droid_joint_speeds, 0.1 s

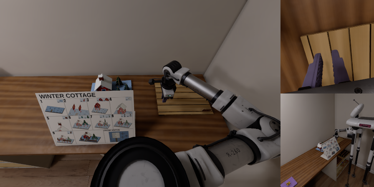R joints 79 87 -96 119 -95 86 -53, 641 -140 94, 0 0 -100, 100 6 0, 18. Torso joints 683. Base. Head 0 53. Camera 244 0 666, 61 0 -80, 0 -100 0

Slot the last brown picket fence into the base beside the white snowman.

[0.38, 0.05, -0.03, -0.25, 0.05, -0.06, -0.63, 0.84, 0.000, 0.000, 0.000, 0.00, 0.00, 0.00]
